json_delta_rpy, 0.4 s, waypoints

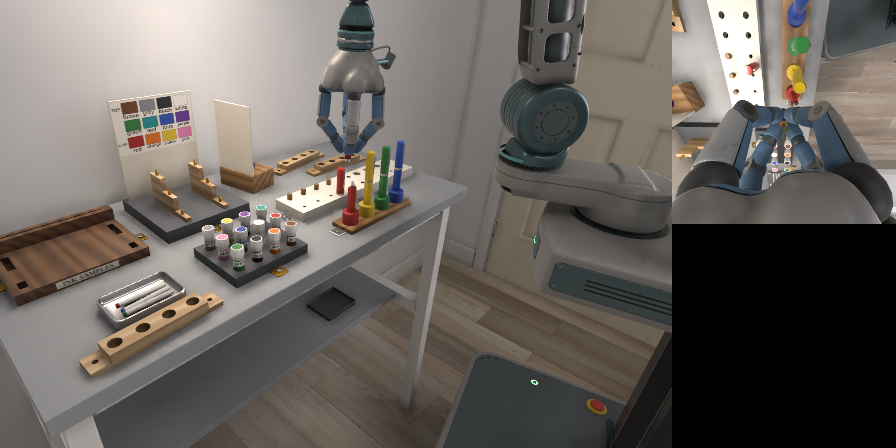R 514 177 161, 1 0 -100, -52 85 0, 6, tips 0 -13 156, 13 0 157, 0 12 157, -12 0 157. Base. Camera 173 850 408, 41 -77 -48, -87 -49 4

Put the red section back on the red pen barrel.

{"arm": {"position": {"x": -19.0, "y": 9.9, "z": 1.5}, "rotation": {"roll": 0.0, "pitch": 0.4, "yaw": 0.0}, "grip": 0.00, "thumb": {"thumb_x": 0.0, "thumb_y": 10.3, "thumb_z": -5.4}, "index": {"index_x": -17.0, "index_y": 0.0, "index_z": -9.8}, "middle": {"middle_x": 0.0, "middle_y": -18.0, "middle_z": -10.7}, "ring": {"ring_x": 17.1, "ring_y": 0.0, "ring_z": -9.8}}, "base": {"forward": 0.1, "left": 0.0, "turn_left": 0.0}}
